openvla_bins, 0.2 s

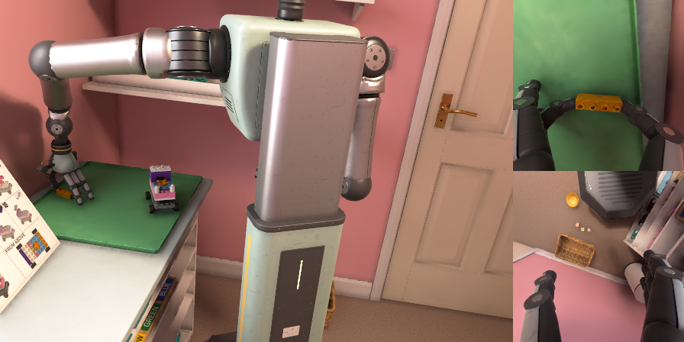R 81 15 1569, -9 92 39, -94 6 -34, 126, tips 0 -75 145, 23 74 147, 0 74 147, -23 74 147. L -631 72 1460, -9 91 40, -90 -25 36, 57, tips 0 38 139, 23 -87 140, 0 -36 139, -23 -89 140. Base. Camera 716, 9 -92 -39

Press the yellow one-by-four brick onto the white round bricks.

128 128 128 128 128 128 255 128 128 128 128 128 128 128 128 128 128 128 128 129 123 125 128 126 127 84 128 128 128 128 132 130 128 129 128 128 130 129 128 128 128
